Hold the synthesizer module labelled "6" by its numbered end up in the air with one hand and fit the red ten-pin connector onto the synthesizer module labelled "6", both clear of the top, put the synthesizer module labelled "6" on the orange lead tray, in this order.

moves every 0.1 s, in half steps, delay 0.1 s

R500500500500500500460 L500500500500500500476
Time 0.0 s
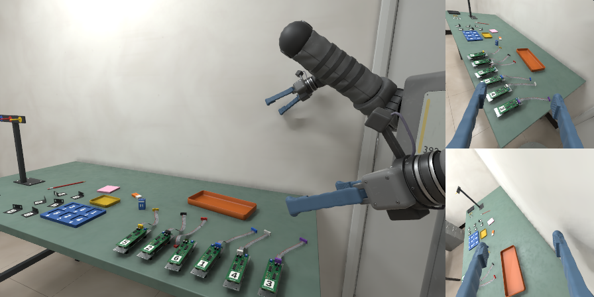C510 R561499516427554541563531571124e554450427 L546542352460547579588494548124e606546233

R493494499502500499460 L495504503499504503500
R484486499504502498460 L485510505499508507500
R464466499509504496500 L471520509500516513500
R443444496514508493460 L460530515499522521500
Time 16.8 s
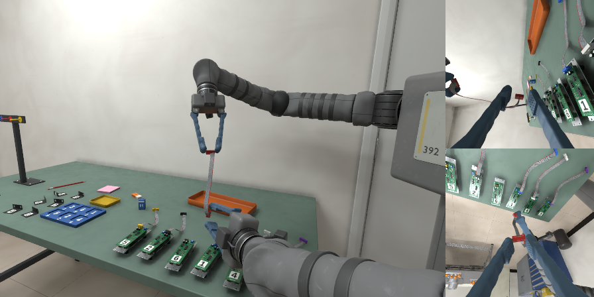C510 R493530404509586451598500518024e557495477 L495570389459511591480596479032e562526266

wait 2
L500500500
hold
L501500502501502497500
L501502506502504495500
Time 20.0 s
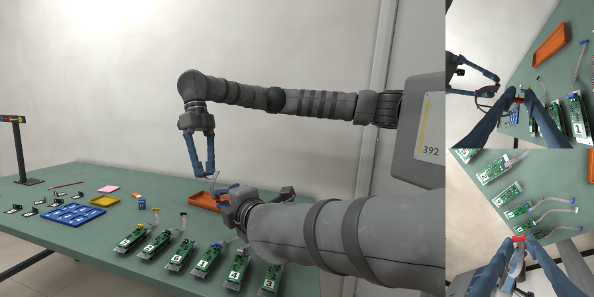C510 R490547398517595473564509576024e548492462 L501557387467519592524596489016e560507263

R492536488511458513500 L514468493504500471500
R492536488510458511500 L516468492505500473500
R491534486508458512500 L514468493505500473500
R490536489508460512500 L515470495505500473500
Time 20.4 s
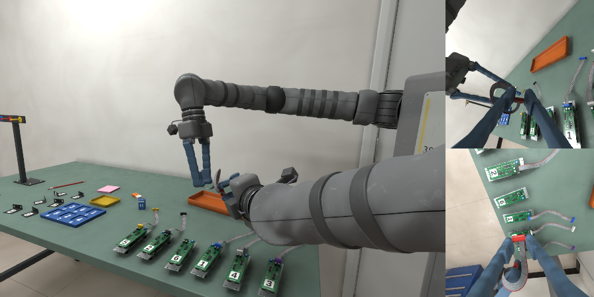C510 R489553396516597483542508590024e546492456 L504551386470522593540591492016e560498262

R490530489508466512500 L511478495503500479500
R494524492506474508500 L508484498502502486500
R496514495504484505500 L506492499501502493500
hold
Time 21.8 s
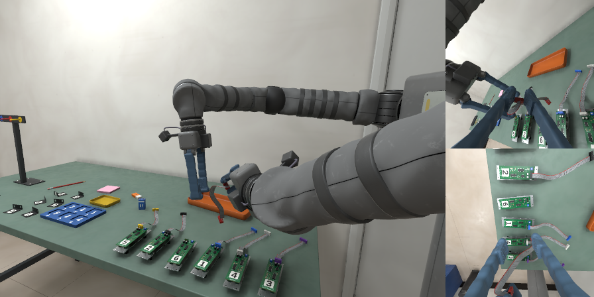C510 R487559394513599491521506598047e544493452 L506547385473523593551586493016e560489263

R492520493502472504500 L506494504503498492500
R489526492501462506500 L509492505503500488500
R489530490501458506500 L512490507503498483500
R489530490502456508500 L515488508502498481500
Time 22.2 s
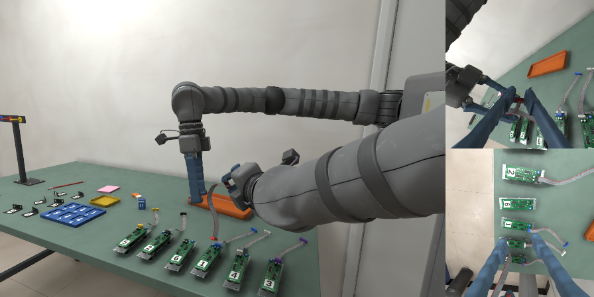C510 R486561393512599494507505600047e544493449 L507547386473523594555584495016e560489262

R489530490503456507500 L515488508504498480500
R486530489503454507500 L515488508504498480500
R484530490503454505500 L518492509506498480500
R485530492501454506500 L517492507506498480500
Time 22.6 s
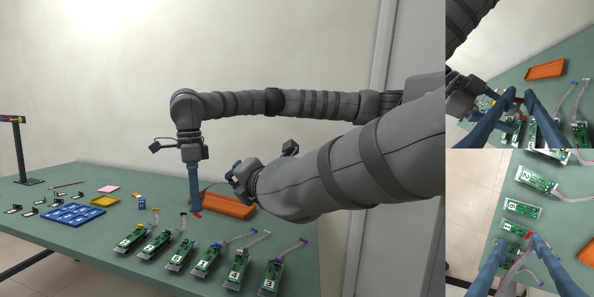C510 R484566392509600498480504598047e542494446 L509545387475524594564577497016e560486263

R485530492501456506500 L515492508506498480500
R485530492501456506500 L516494510504498480500
R484530490500456504500 L518494509504498480500
R484530490500454504500 L518494509504496480500
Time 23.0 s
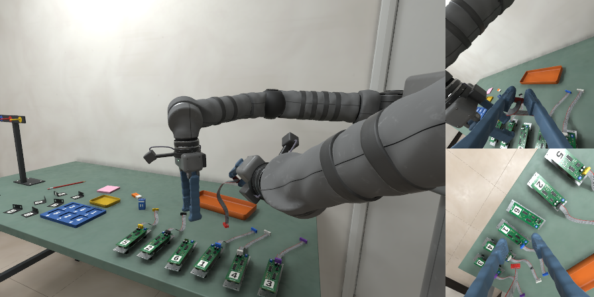C510 R481572390506600501455502589047e542496442 L512543389477525594573569500016e560484263

R484528490500454504500 L517494507504496480500
R485528492500454504500 L518494509506496480500
R484528490500454504500 L518496509506498480500
R482530491497456504500 L518496509506498480500
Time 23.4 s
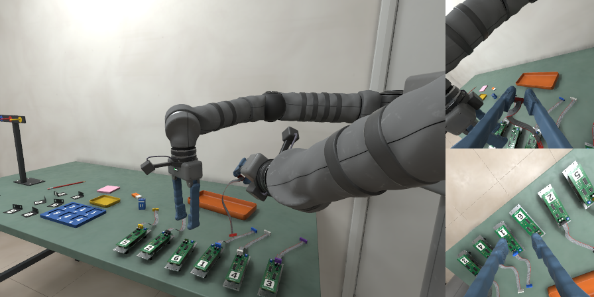C510 R478577389504600502432501573047e541498439 L515542390478525594580559503016e561484263

R480530492497456504500 L516494510504498480500
R480530492497456504500 L518494509504496480500
R481530489499454503500 L516492510504498480500
R481528489499456503500 L515494508503498483500e501494502
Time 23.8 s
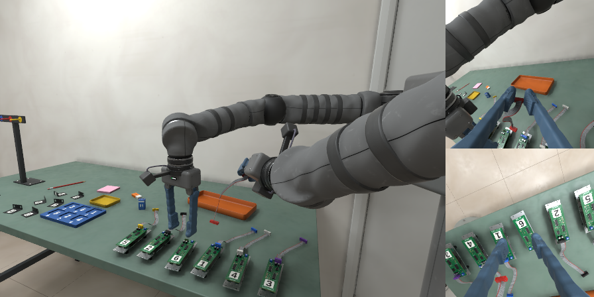C510 R475582387501600501415501553047e540501435 L518541392479525595587549506016e561484263

R485524492498462501500 L510494506503498488500e500492504
R488518494498470501500 L508496503503498492500
R492512497498482501500
hold
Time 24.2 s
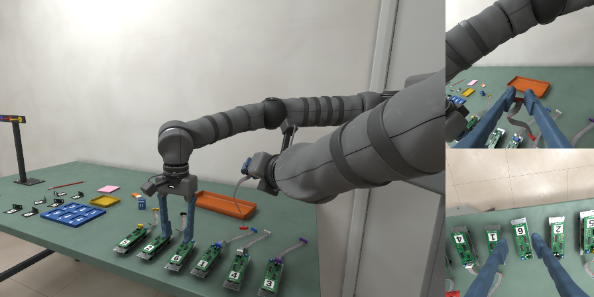C510 R473586385501600500405500531047e540504431 L520540393480525595591541508016e561483264

L501500502
hold
hold
hold
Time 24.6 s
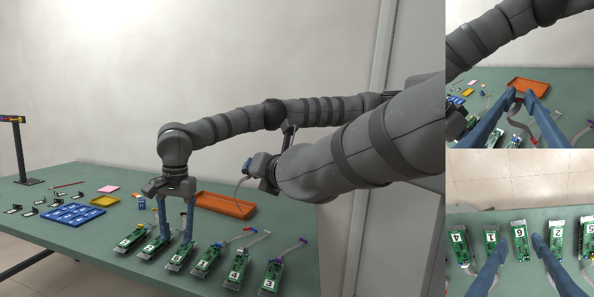C510 R472587385500600500404500528047e540505430 L521540393480525595591541509016e561483264

hold
hold
hold
hold
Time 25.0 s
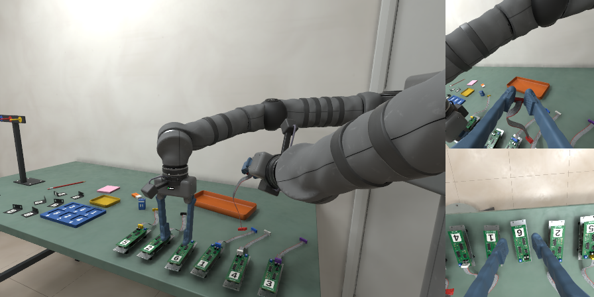C510 R472587385500600500404500528047e540505431 L520540393480525595591541509016e561483264

hold
hold
hold
hold
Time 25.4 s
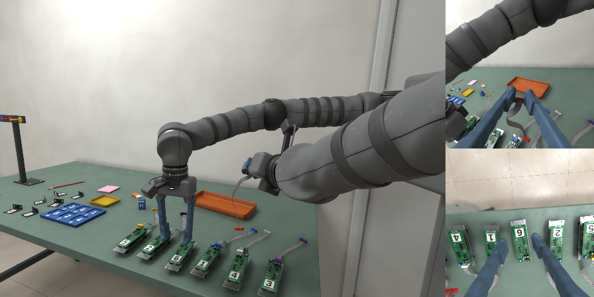C510 R472587385500600500404500528047e540505431 L521540393480525595591541509016e561483264

hold
hold
hold
hold
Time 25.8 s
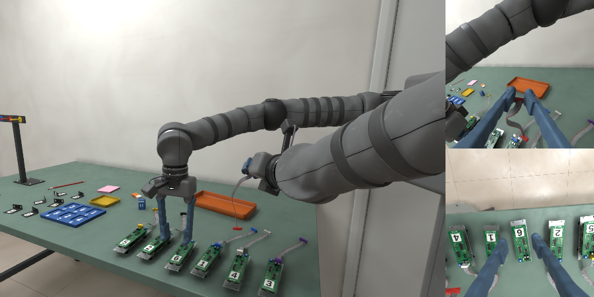C510 R472587385500600500404500528047e540505431 L521540393480525595591541509016e561483264

hold
hold
hold
hold
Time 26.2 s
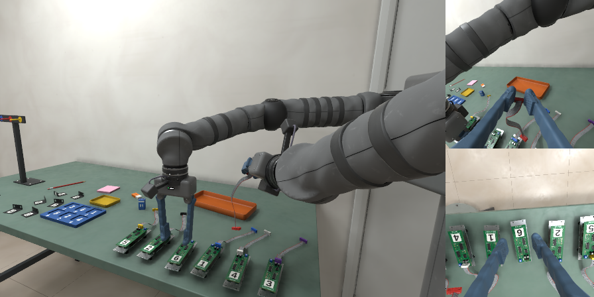C510 R472587385500600500404500528047e540505431 L521540393480525595591541509016e561483264

hold
hold
hold
hold
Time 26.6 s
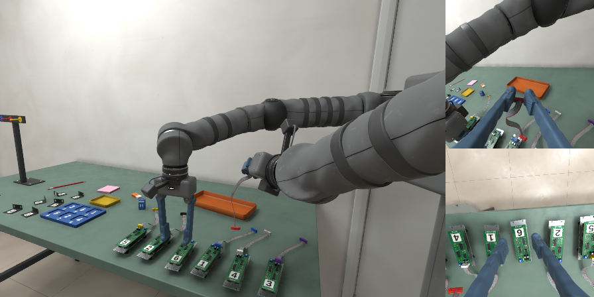C510 R472587385500600500404500528047e540505431 L521540393480525595591541509016e561483264

hold
R502510499
R502524499
R502544499
R499556498
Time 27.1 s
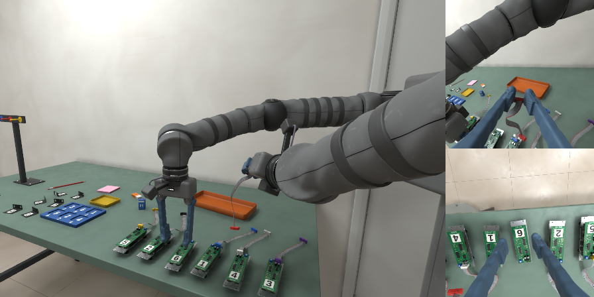C510 R472588385500600500404500528047e540505430 L521540393480525595591541509016e561483264

R499560498
R500556500
R501548502
R500538500
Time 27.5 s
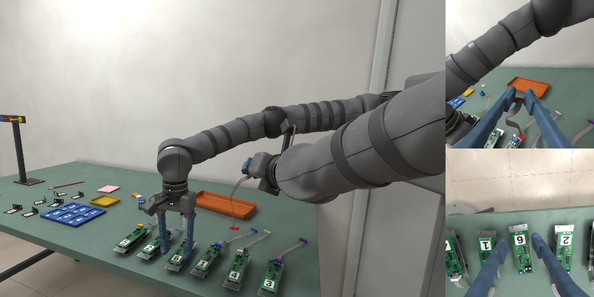C510 R472598385501600500404501528047e540511428 L520540393480525595591541509016e561483264

R500524500
hold
hold
hold
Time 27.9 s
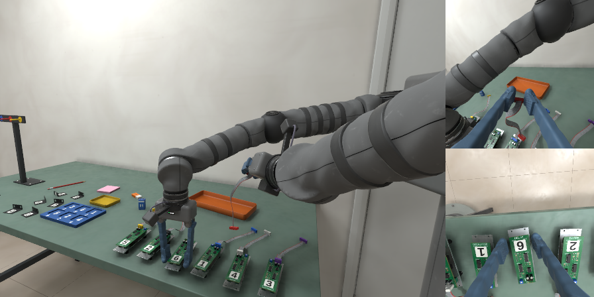C510 R472603385500600500404500528047e541514426 L521540393480525595591541509016e561483264

R500500500500500500460
R500500500500500500460
R500500500500500500460
hold
R500500500500500500463
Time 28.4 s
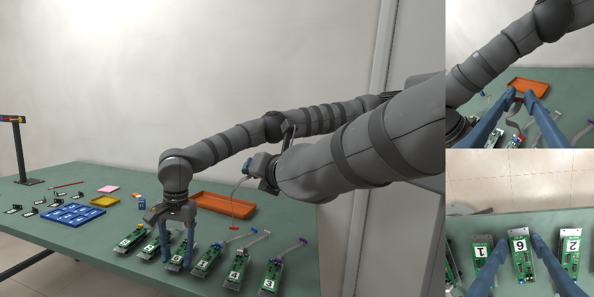C510 R472603385500600500404500528038e541514426 L520540393480525595591541509016e561483264

hold
R500498500
R500488500 L500502500503498496500
R500472500 L500502500507494492500
R498448501 L501504502514490487500
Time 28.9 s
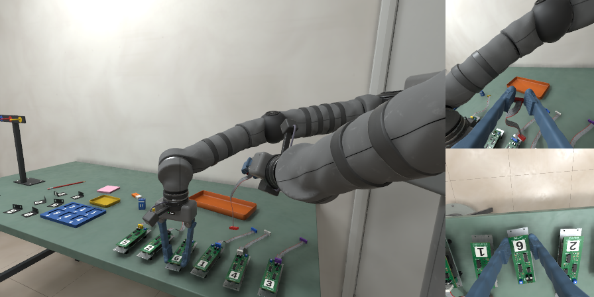C510 R472603385500600500404500528032e541514427 L520540393480524595591540509016e561483263

R501432502 L501506502520486482500
R506430508505510502500 L502506504523482478500
R513440518512522506500 L501504502524480475500
R520454524517532507500 L502504504521480474500
